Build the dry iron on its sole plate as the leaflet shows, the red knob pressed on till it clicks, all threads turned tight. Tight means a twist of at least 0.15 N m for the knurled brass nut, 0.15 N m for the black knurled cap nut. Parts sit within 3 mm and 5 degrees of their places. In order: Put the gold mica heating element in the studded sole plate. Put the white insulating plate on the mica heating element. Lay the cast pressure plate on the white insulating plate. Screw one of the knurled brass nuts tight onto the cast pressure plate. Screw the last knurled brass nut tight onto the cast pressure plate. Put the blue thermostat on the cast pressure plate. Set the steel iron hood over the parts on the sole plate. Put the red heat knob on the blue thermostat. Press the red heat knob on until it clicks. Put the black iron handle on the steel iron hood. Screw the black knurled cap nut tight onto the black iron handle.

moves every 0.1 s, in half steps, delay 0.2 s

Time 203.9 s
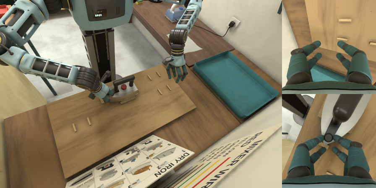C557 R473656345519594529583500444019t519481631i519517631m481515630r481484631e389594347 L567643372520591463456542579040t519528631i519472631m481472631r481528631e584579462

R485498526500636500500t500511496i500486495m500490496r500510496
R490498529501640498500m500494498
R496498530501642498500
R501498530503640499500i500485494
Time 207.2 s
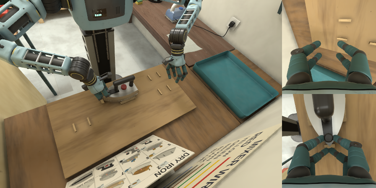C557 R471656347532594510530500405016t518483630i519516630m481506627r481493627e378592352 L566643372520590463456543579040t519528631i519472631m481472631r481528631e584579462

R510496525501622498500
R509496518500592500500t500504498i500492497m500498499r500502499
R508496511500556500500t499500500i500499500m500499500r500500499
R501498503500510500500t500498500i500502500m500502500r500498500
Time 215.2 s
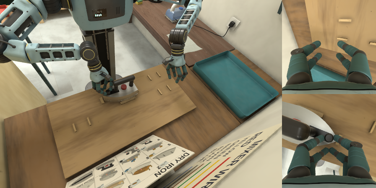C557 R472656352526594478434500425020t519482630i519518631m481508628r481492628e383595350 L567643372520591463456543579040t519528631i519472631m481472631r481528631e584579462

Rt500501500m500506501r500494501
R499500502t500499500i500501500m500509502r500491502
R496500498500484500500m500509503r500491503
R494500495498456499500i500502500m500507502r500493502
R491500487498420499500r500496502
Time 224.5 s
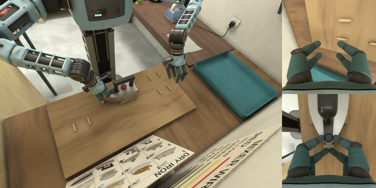C557 R471656347531594513540500408016t519483630i519516630m481507627r481493627e380589350 L566643372520590463456543579040t519528631i519472631m481472631r481528631e584579462

R506498528502628496500i500485494r500505498
R509498522501610498500t500507498i500489496m500497498r500504498
R506498514501574498500t500502499i500496499m500499499r500501499
R503498508500540500500t500499500i500501500m500501500r500499500
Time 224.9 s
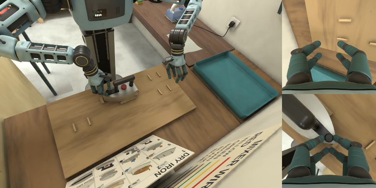C557 R471656351530594484454500411016t519484630i519516630m481506627r481494627e380592351 L567643372520591463456543579040t519528631i519472631m481472631r481528631e584579462

R500498504t500497500i500503500m500503500r500497500
Rt500497500i500503500m500503500r500497500
Rr500497500
Rt500499500m500505501r500494501
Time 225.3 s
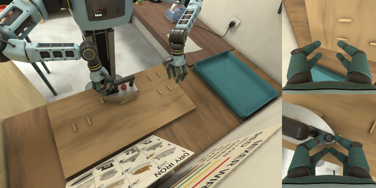C557 R472656352526594477434500425020t519482631i519518631m481508627r481492628e383594350 L567643372520591463456543579040t519528631i519472631m481472631r481528631e584579462

Rm500508502r500492502
Rt500499500m500509503r500492503
R496500498500484500500i500501500r500493502
R495500493501456498500m500505502r500495502
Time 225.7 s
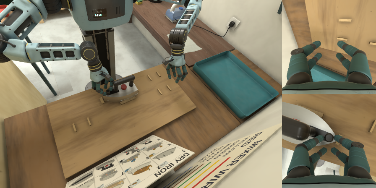C557 R472656352525594477434500425024t519480631i519520631m481516629r481484629e383594350 L567643372520591463456543579040t519528631i519472631m481472631r481528631e584579462

R491500487501420498500
R490498479500388500500
R493498474498368499500
R498498472499358497500r500499500e503478495
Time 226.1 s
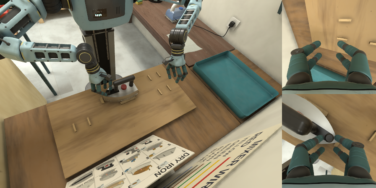C557 R471656351532594489466500406025t519479631i519521631m481520631r481480631e378591352 L567643372520590463456543579040t519528631i519472631m481472631r481528631e584579462

R505498471499354497500m500501500
R511498474499352497500
R515498479499360497500t500504500i500496500m500495500r500505500
R516498486501378498500m500495500r500505500
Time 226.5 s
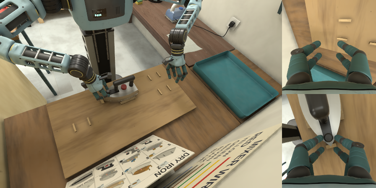C557 R471656347531594513537500407026t519479631i519521631m481521631r481479631e378588351 L566643372520590463456543579040t519528631i519472631m481472631r481528631e584579462

R510496494501428498500i500496500
R499498502500496500500t500500499m500498499r500502499
R487498512498562499500t500504499i500494498m500494498r500506498
R482498518499608502500t500508497i500489495m500489495r500511495
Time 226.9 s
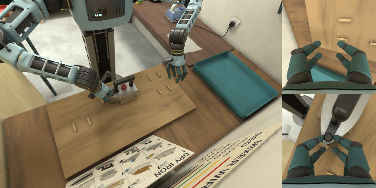C557 R473656345519594530584500446020t519481631i519517631m481516631r481484631e389589346 L567643372520591463456543579040t519528631i519472631m481472631r481528631e584579462

R483498525500630500500t500510497i500487495m500487495r500513495e437488529
R488498528500638500500t500510497i500485495m500489496r500511496e450490524
R494498530501640498500i500485495
R500498531501640498500m500495498
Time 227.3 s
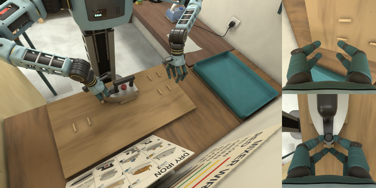C557 R471656347531594513539500408016t518483630i519516630m481507627r481493627e381589350 L566643372520590463456543579040t519528631i519472631m481472631r481528631e584579462

R506498528502634496500i500485494
R510498525501622498500
R509498518501594498500t500504499i500492497m500498499r500503499
R506498510501556498500t501500500i500499500m500499500r500499500
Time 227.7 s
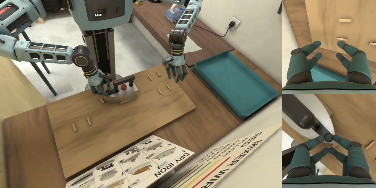C557 R471656351532594487462500407016t518483630i519516631m481506627r481494627e378589352 L566643372520591463456543579040t519528631i519472631m481472631r481528631e584579462

R501498503500510500500t500498500i500502500m500502500r500498500
R496498496500462500500t500496500i500503500m500504500r500496500
R491500487500420500500t500497500m500503500
R490500479500386500500t500499500r500498500
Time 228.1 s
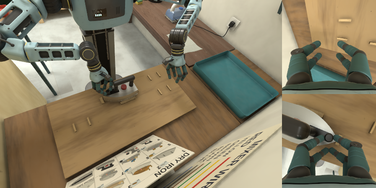C557 R471656352527594478437500422020t519482631i519518631m481507628r481492628e382593350 L567643372520591463456543579040t519528631i519472631m481472631r481528631e584579462

R493500474500368500500t500501500i500501500m500505501r500495501
R498498472498358499500t500501500i500501500m500508502r500493502e505480494
R504498473499354497500t500500501i500501500m500508502r500492502e530488481
R511498474499352497500t500499500i500501500m500507502r500493502e555498471
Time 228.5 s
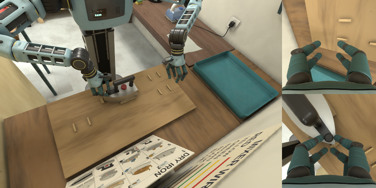C557 R470656349533594502506500400023t518480631i519520631m481513628r481487628e377588352 L566643372520590463456543579040t519528631i519472631m481472631r481528631e584579462

R515496479499362497500t500504500i500495500m500500502r500500502e570504468
R516496486501380498500t500503499i500495499m500498500r500503500
R510498494501428498500t500506498i500490497m500491498r500509498
R499498502500496500500t500509496i500486494m500486494r500514494
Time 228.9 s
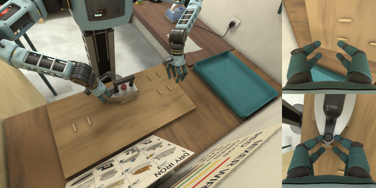C557 R472656345522594526576500435020t518481631i519517631m481517630r481483631e387588347 L567643372520590463456543579040t519528631i519472631m481472631r481528631e584579462

R490500511498562499500t500509497m500488495r500512495
R482498518499608502500t500511497i500487495m500491497r500509497
R483498525500630500500
R487498527500638500500t500510497
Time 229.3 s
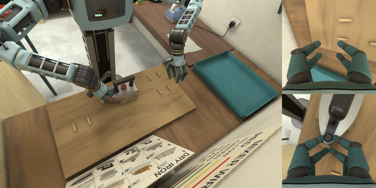C557 R472656345524594524571500430016t518482630i519515630m481507626r481494627e387588347 L567643372520591463456543579040t519528631i519472631m481472631r481528631e584579462

R495498529501640498500i500486495
R501498530503642499500e496508503
R506498528503634499500
R508498524501622498500
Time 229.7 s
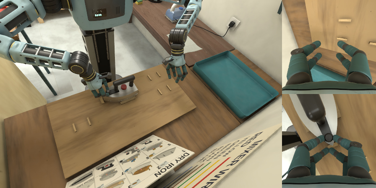C557 R470656349534594496490500401016t518484630i519516630m481506627r481494627e377588352 L566643372520590463456543579040t519528631i519472631m481472631r481528631e584579462

R509498518501594498500t500504499i500492498m500498499r500502499
R506498510501558498500t501500500i500499500m500500499r500500499
Rt501498500i500501499m500502500r500498500
R499500502500508500500t501496500i500503499m500504500r500496500
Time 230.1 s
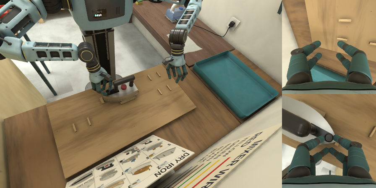C557 R471656352527594479439500421017t517484630i519517631m481507627r481493627e381591350 L567643372520591463456543579040t519528631i519472631m481472631r481528631e584580462

Ri500502499
R499500502
Rt500501500m500506502r500494502
Rt500500501m500508502r500492502
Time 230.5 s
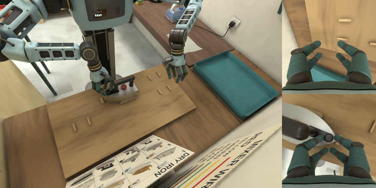C557 R472656352526594477434500425024t518480630i519520630m481510627r481490627e383592349 L567643372520591463456543579040t519528631i519472631m481472631r481528631e584580462

R498498499500496500500m500508503r500492503
R496498496500470500500m500506502r500494502
R491498491499440502500i500501501m500504502r500496502
R490500484499402502500r500497501
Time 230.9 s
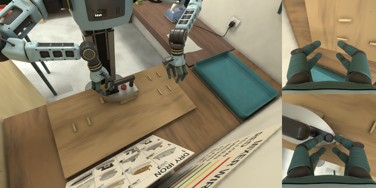C557 R472656352527594479437500423025t518479631i519520630m481518630r481482630e383592349 L567643372520591463456543579040t519528631i519472631m481472631r481528631e584580462

R489500477500376500500
R496500473501360498500m500501500
R501498471499356497500
R509498473499354497500e543494477
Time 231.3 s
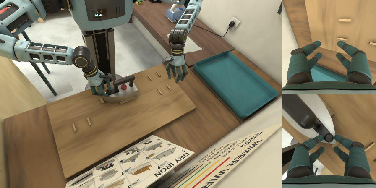C557 R470656350533594495485500401026t518479631i519521631m481520631r481480631e378589351 L566643372520590463456543579040t519528631i519472631m481472631r481528631e584580462

R513498478499356497500t500505500i500494500m500495500r500505500e563498469
R515498483501370498500t500502500i500498500m500499500r500502500
R514498489501396498500t500505498i500493498m500494498r500506498
R504498497500462500500t500508497i500489496m500490496r500510496
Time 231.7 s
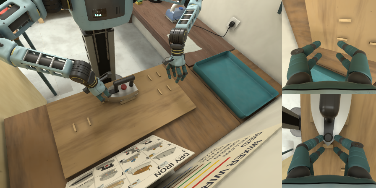C557 R472656346526594522563500423022t518481632i519519631m481519631r481481631e382587349 L566643372520590463456543579040t519528631i519472631m481472631r481528631e584579462

R495498506498530499500t500511495i500485493m500485494r500515494
R486498515498588499500t500510496i500487494r500511495
R483496521500620500500t500512496i500486495m500492497r500508497
R487496527500634500500m500496499
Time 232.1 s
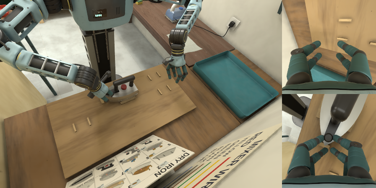C557 R472656345524594524571500429017t518483630i519516630m481507626r481493627e385588347 L567643372520591463456543579040t519528631i519472631m481472631r481528631e584580462

R492498530500640500500t501510497r500504499
R498498530501642498500t501506499i500490497m500501501r500499501e484500510
R504498529501640498500t501506498i500487495m500499500r500501500e511512496
R512498526501628498500t501507498i500487495m500497499r500503499e532520485
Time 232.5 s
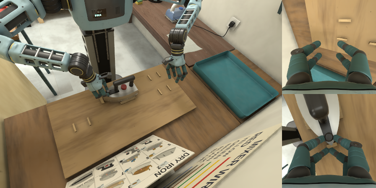C557 R470656348533594503510499401016t518484630i519516631m481507627r481494627e378587351 L566643372520590463456543579040t519528631i519472631m481472631r481528631e584580462

R517498520501610498500t501506498i500490496e547530481
R517498511499576497500t501501500i500497499m500499500r500501500e542518483
R514498503498542499500t501497500i500503500m500502500r500498500e530512488
Rt500496500i500504500m500504500r500496500
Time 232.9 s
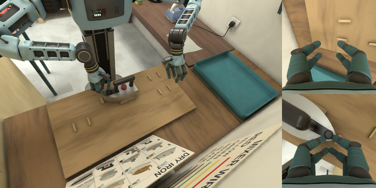C557 R470656353527594479439500421014t517485630i519515630m481507627r481493627e382591350 L566643372520590463456543579040t519528631i519472631m481472631r481528631e584580462

Rt500496500i500503500m500504500r500496500
Rt500498500i500502500
Rt500499500
Rm500504501r500496501
